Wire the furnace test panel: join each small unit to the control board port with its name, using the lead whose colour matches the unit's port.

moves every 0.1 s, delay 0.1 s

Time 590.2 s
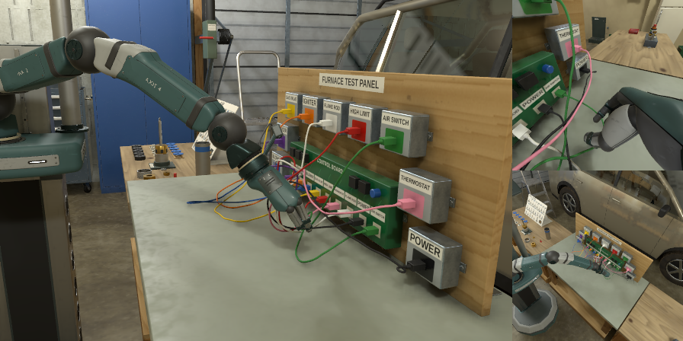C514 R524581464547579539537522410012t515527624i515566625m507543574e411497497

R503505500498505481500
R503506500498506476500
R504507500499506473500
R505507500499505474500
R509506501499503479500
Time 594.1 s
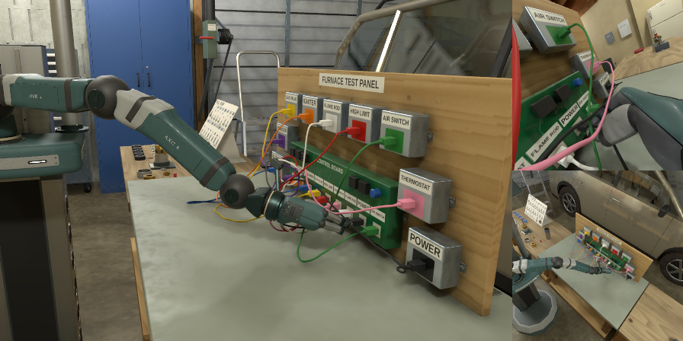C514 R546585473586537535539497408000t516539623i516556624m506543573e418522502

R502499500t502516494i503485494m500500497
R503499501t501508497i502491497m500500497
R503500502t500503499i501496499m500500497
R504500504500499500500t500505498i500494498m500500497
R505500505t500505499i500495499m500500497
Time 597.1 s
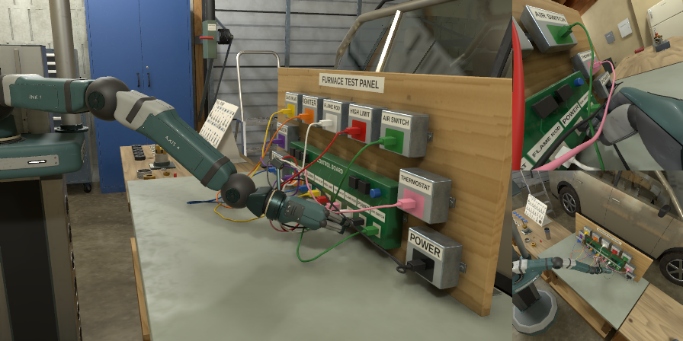C514 R547585473586537535539497408000t515537624i516555625m507544572e418523502

Rt500499500
R502500502t500496501i499506501m500500501
R500499502t500492501i499510501m500500502
R497498501t500491500i499510500
R491495497500501500500
R486494493
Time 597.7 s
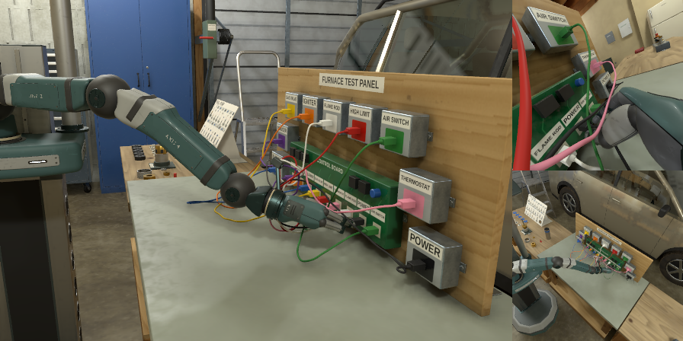C514 R546584473586537535539497408011t515529624i515565625m507544574e418520502

R483496490500502500500i500501500
R481499488500502500500
R477501487500503500500
R473502487500503502500
R469499488499502504500
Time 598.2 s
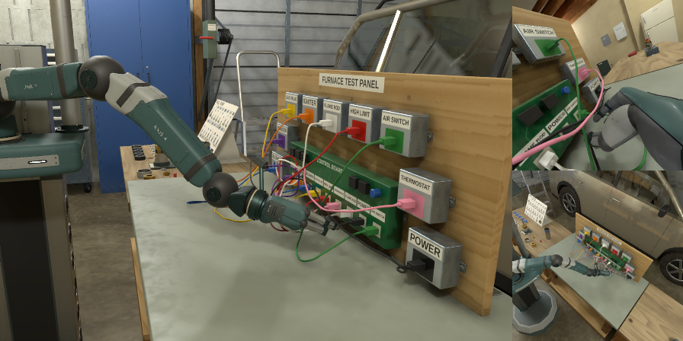C514 R534584467587538531534497406013t515527624i515566625m507544574e415509499

R469496489498502505500
R475495492498501505500
R482496494499501504500
R491498497
hold
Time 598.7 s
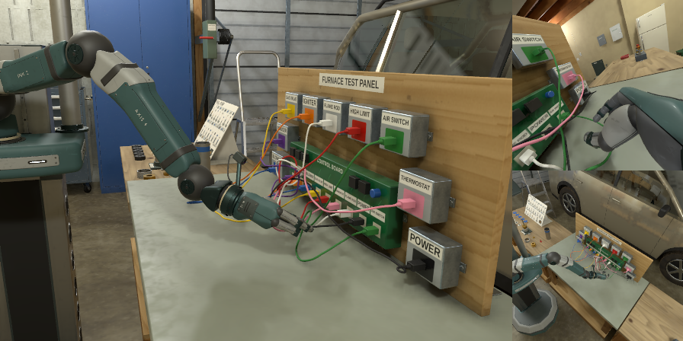C514 R523582462585544528532497405013t515527624i515566625m507544574e412499497

hold
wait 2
R499500500
R496497500501500501500t500496500i500504500
R492491500502501502500
R484480500503501504500
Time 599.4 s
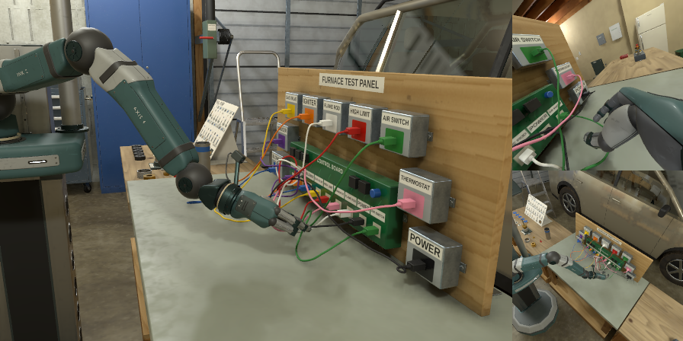C514 R521581462585545528532499405017t515525624i516569625m507544574e410496497

R474470500504502506500
R467462504506503508500
R465457510508502510500
R468457521509501511500
R473459534511500513500
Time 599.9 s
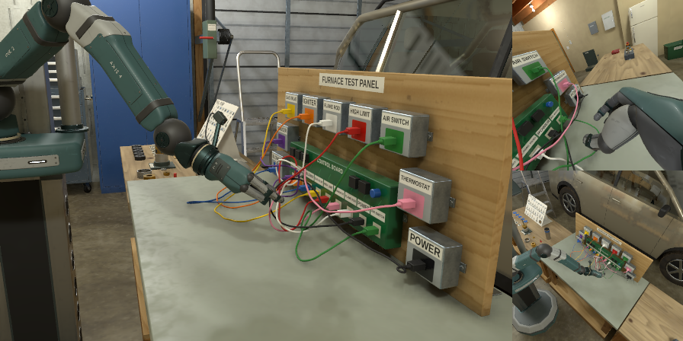C514 R505562466579554531527514405018t515524624i515570625m507544574e396470502

R478462545512498514500
R481463554511497515500
R483463558511496516500
R484463559511496517500
R486466560510496517500
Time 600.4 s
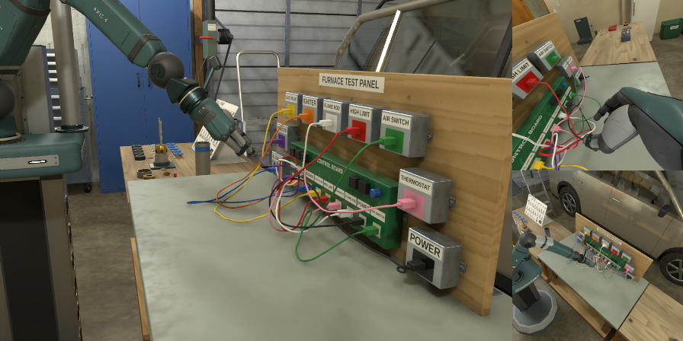C514 R494543493561565545524540411018t515524624i515570625m507544574e380453515

R490471560508496517500
R496478560507495516500
R503487560506495515500
R509495560504494515500
R514500560503494514500
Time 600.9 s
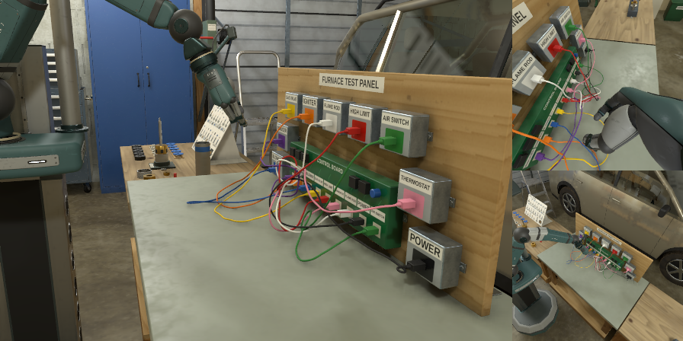C514 R492534523538573557517555419018t515524624i515570625m507544574e380452523

R515502557503495513500
R514503553502496512500
R511502543501497510500
R507502529500497506500
R503500516500498503500
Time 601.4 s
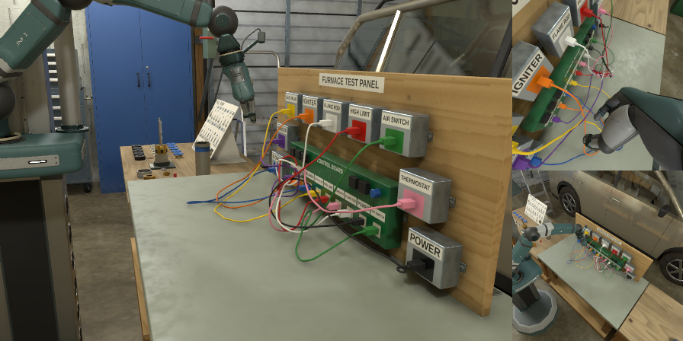C514 R498535547519577561511560421018t515524624i515570625m507544574e393462531

R501499508
hold
R501500502500500500500
R500500501
hold
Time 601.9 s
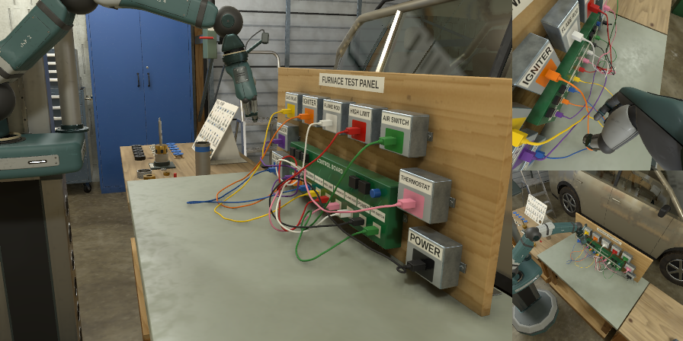C514 R498535549517577562511561421018t515524624i515570625m507544574e395463532

hold
hold
R502501493500502500500
R505501484500504500500
R508502472500506500500
R511503461500508500500
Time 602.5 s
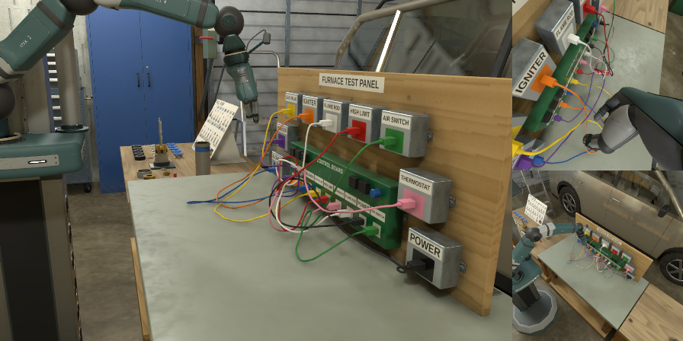C514 R500536543521577561507561421018t515524624i515570625m507544574e396464529

R515503451500510500500
R517504445501512500500
R517505442501512500500
R517505443500511500500
R515504448500510500500
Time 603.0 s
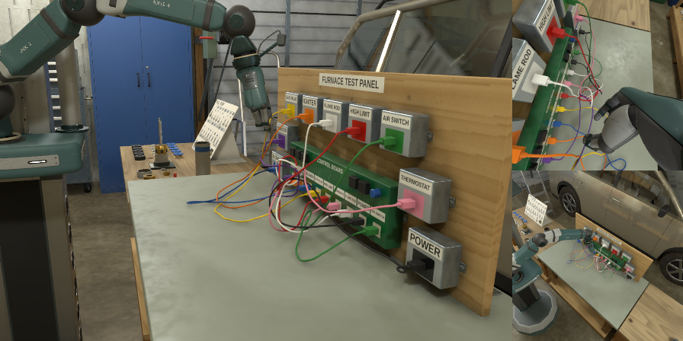C514 R509538515532576556491561422018t515524624i515570625m507544574e403473519

R513503455500509499500
R509502468500506499500
R506501481500504500500
R503501490
R501500495
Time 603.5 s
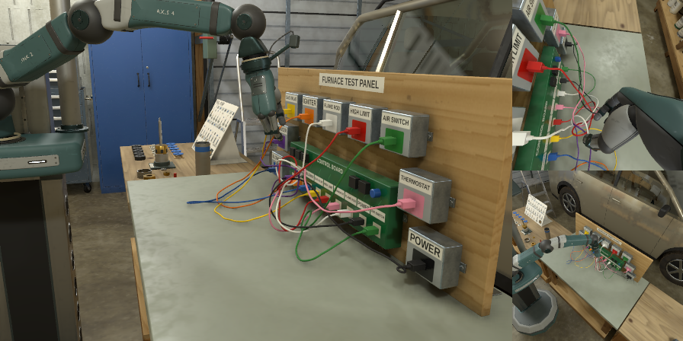C514 R514539500537576553484562423018t515524624i515570625m507544574e408482512

R500500498
hold
hold
hold
hold
R495502494499500495500t500503500i500497500
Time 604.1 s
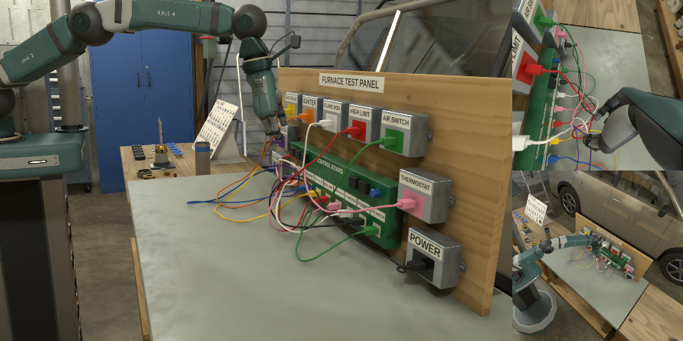C514 R514539499537576553484562423018t515524624i515570625m507544574e408482512

R489506487497498491500t501515497i501486497m500500498
R479510477494496485500t500505499i500495499m499500500
R473516469491496480500t500500501i500500501
R472524464488495476500t500504499i500496499m500499500
R475533461484495473500t500497501i499503501m500500501
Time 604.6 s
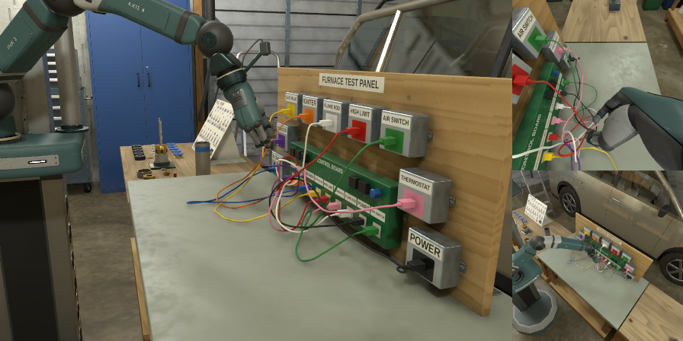C514 R505546487556569547506553415009t515530624i516564625m506544574e392463510

R482542459481496472500
R489548460480497473500m500500501
R494549463479498475500t500497501
R497546466480499478500
R497537474484500483500
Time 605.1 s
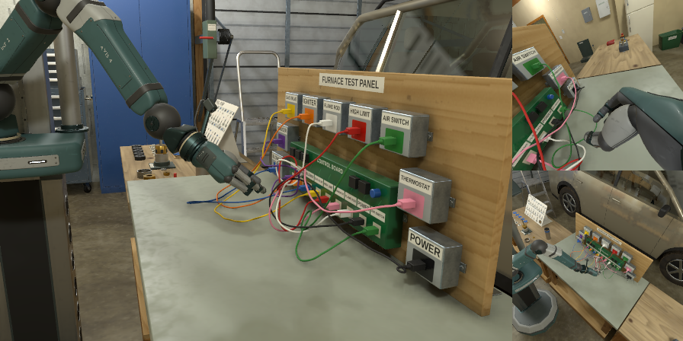C514 R501566469579552531527516405012t515528624i515566625m506544574e395468503

R498526482489501488500
R499513490494501493500
R499505495
hold
R500500499500500500500
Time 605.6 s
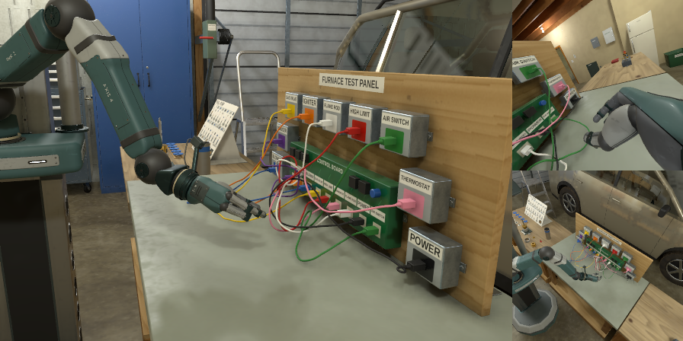C514 R500574462587544524527499404013t515527625i515566625m506544574e402481497

R500500500
B495500500
B485500500
B472500501
B460500501
B449500501
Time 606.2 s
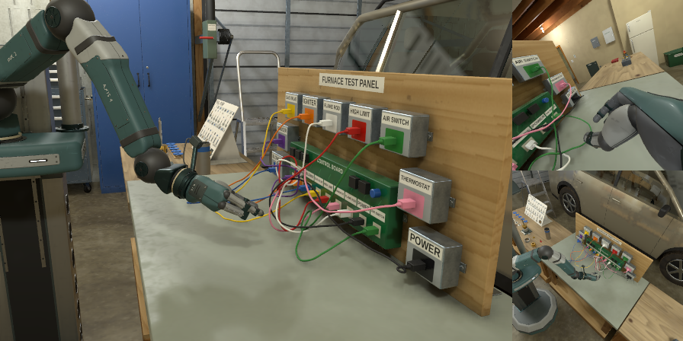C514 R498575470587544524528499404013t515527625i515566625m506544574e399481507

B441500501
B437500501
B435500502
B435500501
B438500501
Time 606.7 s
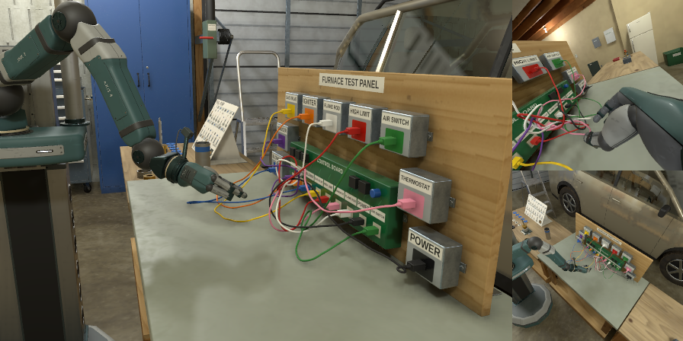C514 R488575501586544524528499404013t515527625i515566625m506544574e389481538

B444500501
B452500501
B463500501
B476500500
B489500500
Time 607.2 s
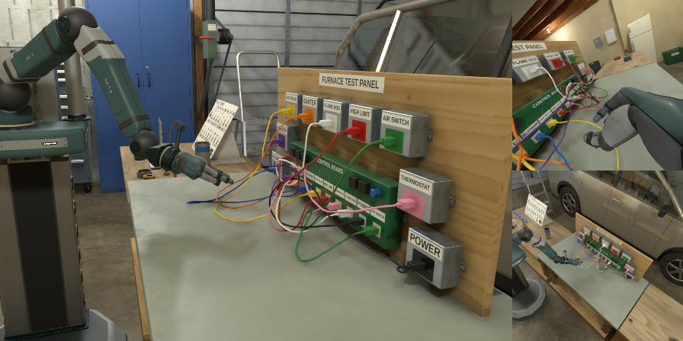C514 R481574524586544525528498404013t515527625i515566625m506544574e383481558

hold
hold
hold
hold
hold
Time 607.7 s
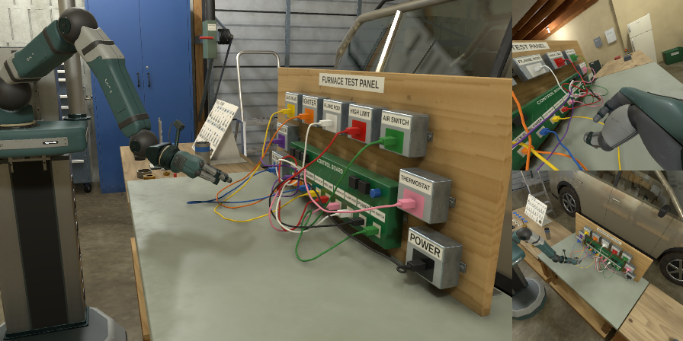C514 R480575527586544525528499404013t515527625i515566625m506544574e382481560

hold
R509502502500499499500
R520504504
R534507505500497498500
R544508507500497497500
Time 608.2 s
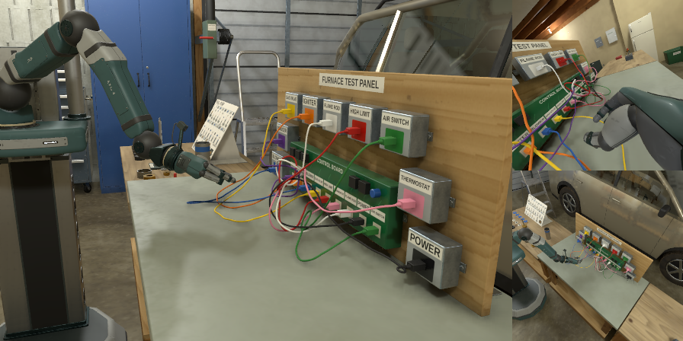C514 R486576528587543526530498404013t515527625i515566625m506544574e385486561

R550510509500496496500
R551510509500497496500
R547509508500497497500
R541508508500497498500
R535506508
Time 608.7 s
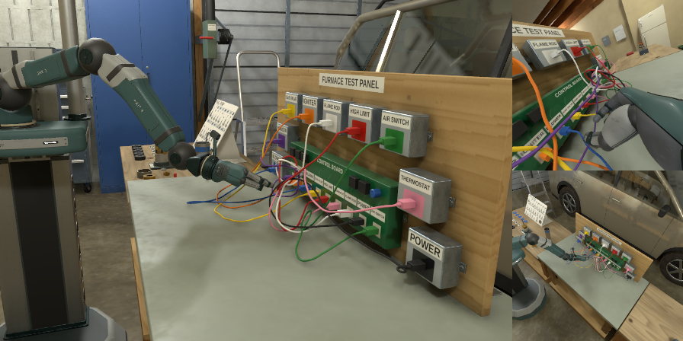C514 R509580532587538531535497406013t515527625i515566625m506544574e393502563

R529506507500498499500
R523506506500498499500
R517507505
R511505503
R506504501
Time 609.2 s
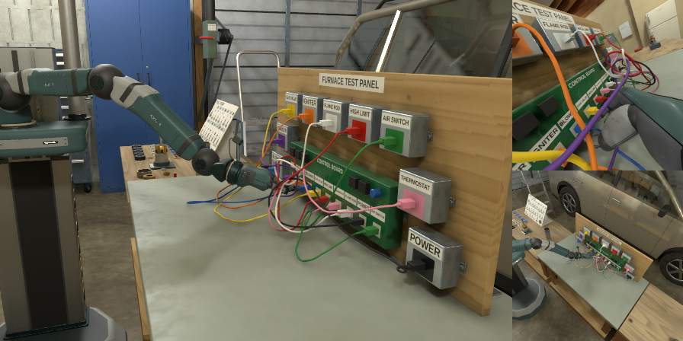C514 R524584537586537535539497408013t515527625i515566625m506544574e397520565

R503502500500500500500
hold
R501500500
hold
hold
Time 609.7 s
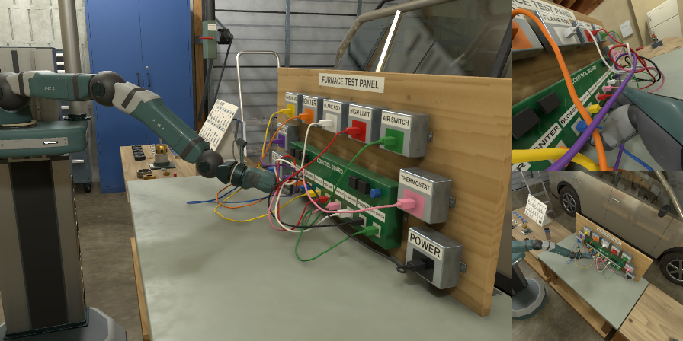C514 R525585537586537535539497408013t515527625i515566625m506544574e397522565

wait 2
Rt500506500i500496500
hold
Rt500506500i500495500
Rt500504499
Rt501515495i502486495m500500498
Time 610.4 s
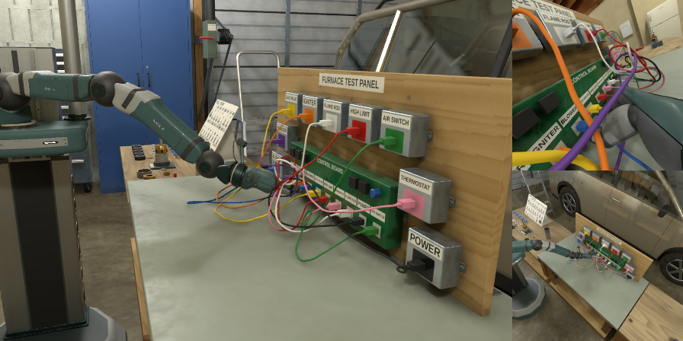C514 R525585537586537535539497408005t515533625i515562625m506543574e397522565

Rt500505498i501495498m500500499
R501500500t501513495i502487495m500500497
R502499501t501509497i502491497m500500497
R503499502t500504499i500496499m500500497
R504500503500500500500t500500501i500499500m500500497
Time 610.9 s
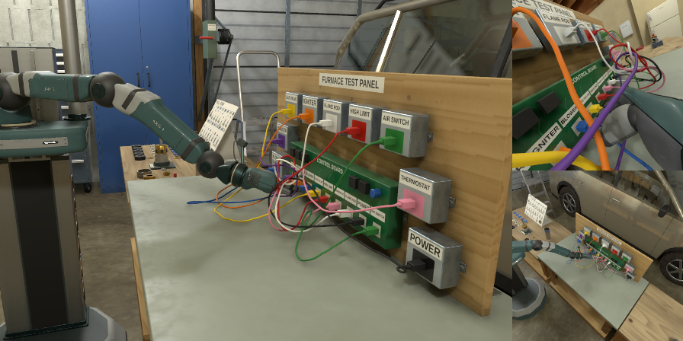C514 R526585537586537535539497408000t516540622i517555623m506544571e397522565

R504500504500499500500m500500499
R505500504
R505500505t501503500i500498500
R506500506t501504499i500497500m500500499
R506501508500499500500t501506498i501496499m500500498
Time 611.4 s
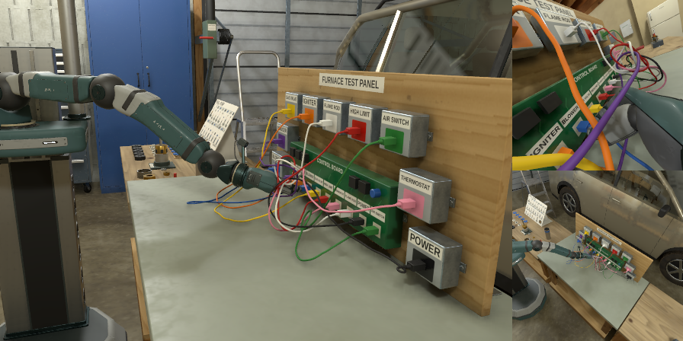C514 R526585537586537535539497408000t515538624i516555624m506544570e397523566

R507501510t501507498i501495499m500500497
R509501510t501505498i501497499m500500497
R510501508t500502499i500499500m500500497
R511501510t500501500i500500501m500500499
R511501513499498500500t500501500i499501501m500500501
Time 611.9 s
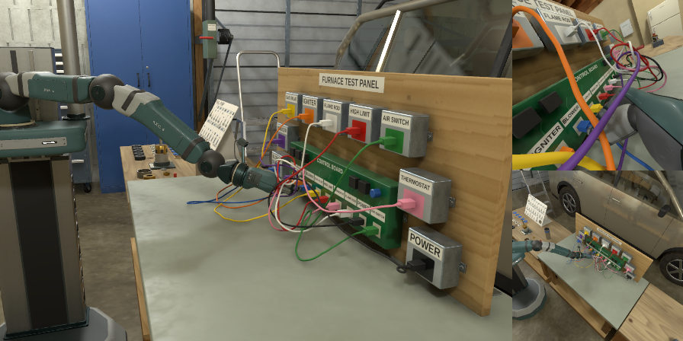C514 R526585537586537536539497408000t515538623i517554623m507544566e397524566

R512502514i500501501
R514502513i500501501m500500502
R515502514500498500500t501500500i499502501m500500502
R515502517m500500502
R515502518i499503502m500500502
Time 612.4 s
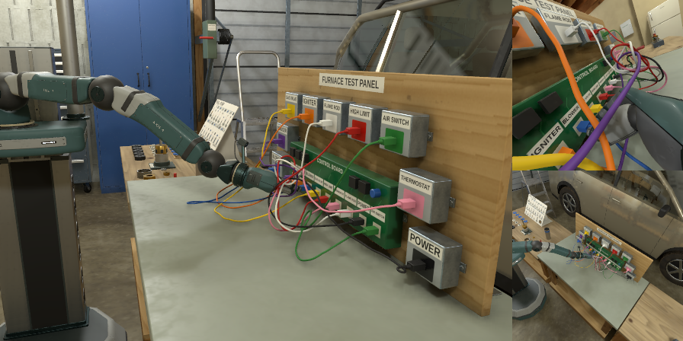C514 R526585537586537536540497408000t515537624i517554623m507544568e397525566

Rm500500502
R513502514t500502499i500501501
R510502511t500502500i500502501
R507501508500499500500t500501500
R504500505i499503501
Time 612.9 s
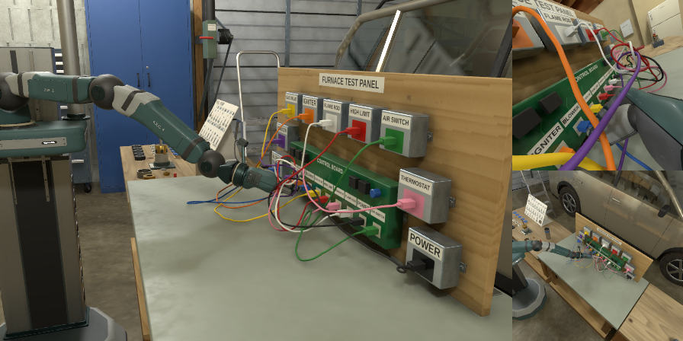C514 R526585537586537536539497408000t515537624i516555624m507544570e397523566

R503500503500500500500
R503501503
R503501502t500497501i499504502m500500502
Ri499505502
R503501502t500497500m500500502
Rt500491500i498515502m500500502
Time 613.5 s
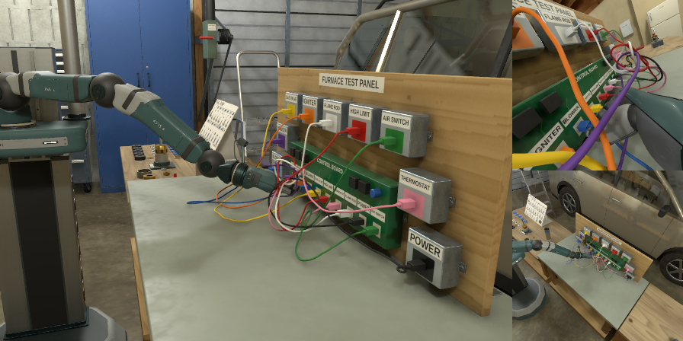C514 R526585537586537535539497408000t515535625i516556624m507544572e397523566

Ri498517502
R501500501m500500502
R496498499i500501500
R492495497i500496500
R489495497500501500500i501495499
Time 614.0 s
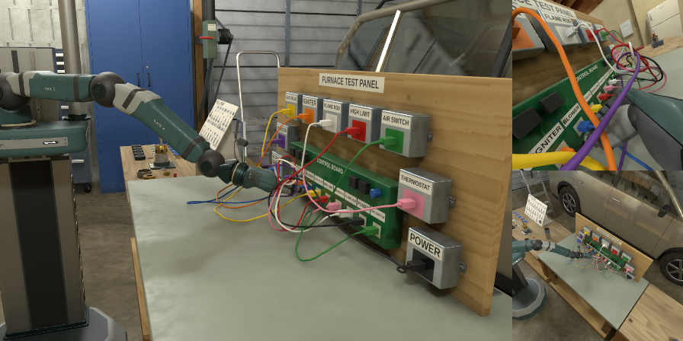C514 R525584537586537535539497408014t515527625i515569626m507544574e397521565

R485494496
R480493494500501500500
R476493493500502500500
R473494492500502500500
R471494492500502501500
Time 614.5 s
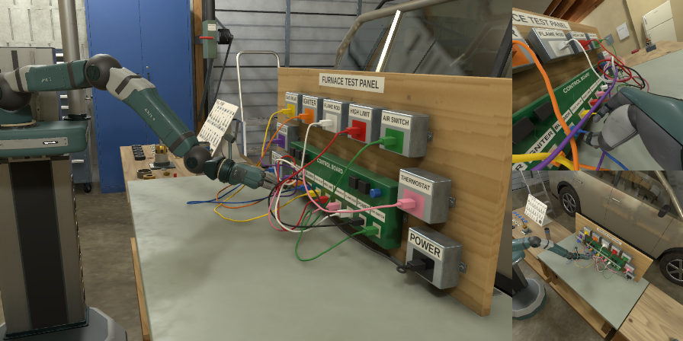C514 R514581533587537532536497407013t515527625i516566625m507544574e394507563

R469492491500502501500
R467491490500503501500
R465492491500503502500
R465491491500503502500t500497500i500504500
R466489491499503502500
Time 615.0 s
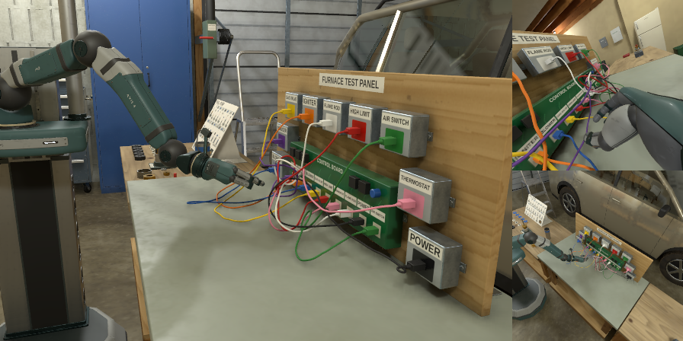C514 R497577528588539528531497405014t515526625i516567625m507544575e388492561

R468485493498502503500
R469480495496501505500
R471474499494499506500
R473469501493498508500
R476467502493498508500
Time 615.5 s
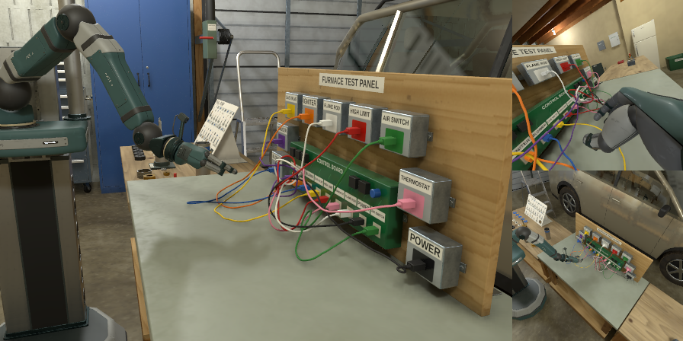C514 R480566526584549523531492405018t515524625i516570625m507544575e378474562

R478469502493498508500
R482475502494498506500
R488483502496498504500
R493490502498499503500
hold
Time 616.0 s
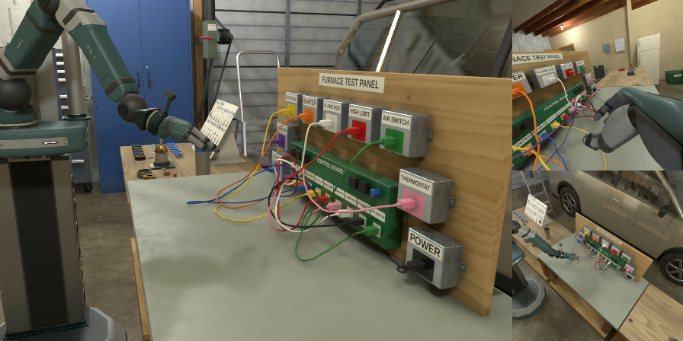C514 R472555526579558521534487407018t515524625i516570625m507544575e369463565

hold
R501500500
hold
hold
hold
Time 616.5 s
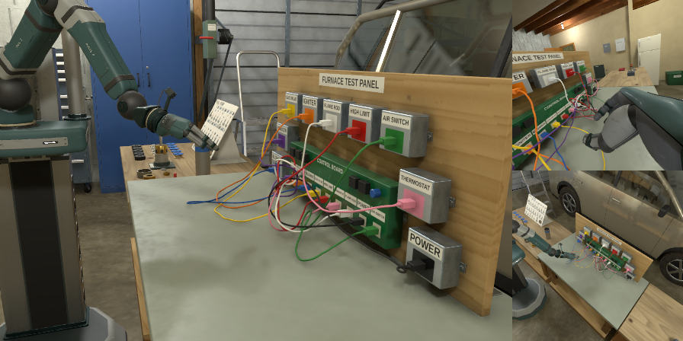C514 R472554526578559521535487407018t515524625i516570625m507544575e367462565

hold
hold
hold
hold
hold
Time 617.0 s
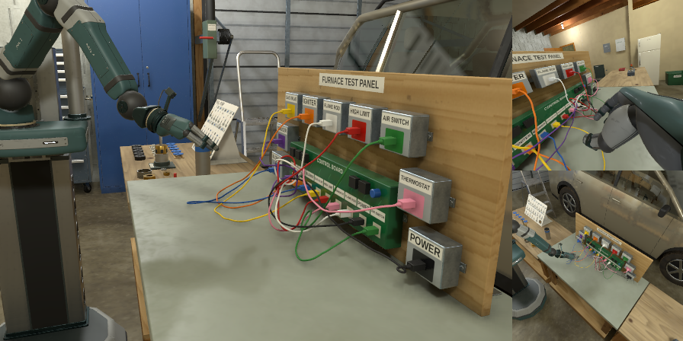C514 R472554526578559521535487407018t515524625i516570625m507544575e367462565

done
